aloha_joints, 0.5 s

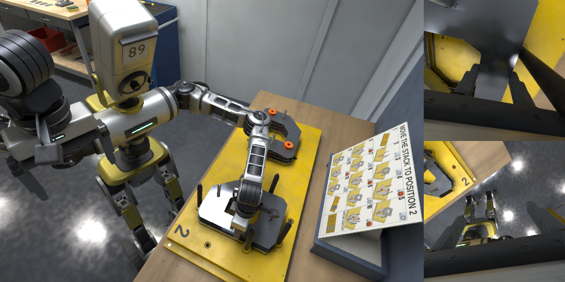R joints -12 147 50 81 146 -114 36, 332 -229 465, 0 0 -100, 0 -100 0, 110. L joints 84 25 -88 83 -95 89 80, 495 99 51, -1 1 -100, 37 -93 -1, 53. Torso joints 421. Base. Camera 675 -241 814, -50 50 -70, 68 73 4
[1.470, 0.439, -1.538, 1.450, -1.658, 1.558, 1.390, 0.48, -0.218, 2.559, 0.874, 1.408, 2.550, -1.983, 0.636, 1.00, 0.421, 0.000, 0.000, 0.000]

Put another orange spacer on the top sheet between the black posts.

[1.446, 0.440, -1.552, 1.451, -1.684, 1.527, 1.393, 0.64, -0.218, 2.559, 0.874, 1.408, 2.550, -1.983, 0.636, 1.00, 0.421, 0.000, 0.000, 0.000]
